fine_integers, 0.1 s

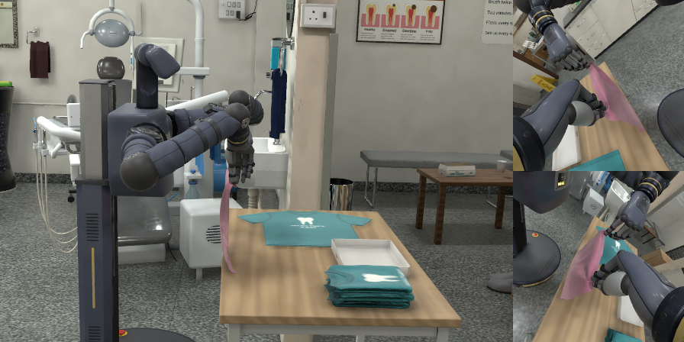R 339 -275 282, 0 0 -100, 8 100 0, 0, tips 14 45 124, 22 53 126, 5 48 124, -13 47 121, -28 49 109. L 336 -94 282, 0 0 -100, -4 100 0, 0, tips 13 -43 124, 22 -51 126, 3 -45 124, -13 -47 122, -27 -49 110. Base. Camera 378 -2135 705, 1 98 -21, 100 -1 3
33935,-27528,28217,1254,31370,57,0,1440,4534,12403,2222,5306,12650,512,4773,12443,-1259,4687,12141,-2806,4896,10908,33563,-9447,28163,656,-31384,47,0,1324,-4305,12416,2184,-5081,12584,281,-4512,12422,-1262,-4698,12172,-2736,-4940,10959,0,0,0

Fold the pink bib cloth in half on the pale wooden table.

32512,-27476,30601,1244,31409,50,0,1978,8020,10461,1847,2810,11445,505,4004,12021,-1253,4705,12108,-2797,4893,10908,32048,-9429,30551,643,-31352,24,0,2017,-7840,10431,1849,-2859,11500,458,-3852,12000,-1259,-4748,12170,-2742,-4933,10959,-1,-1,0
